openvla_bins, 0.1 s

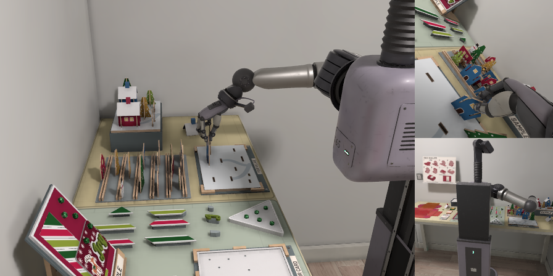R 2 -2 1228, -7 90 42, -98 2 -21, 0, tips 13 33 105, 21 46 105, 7 44 105, -9 36 47. Base. Camera 614, 1 -90 -43

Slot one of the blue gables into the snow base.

128 127 128 128 128 128 8 128 127 128 128 129 128 129 130 128 128 128 128 128 128 128
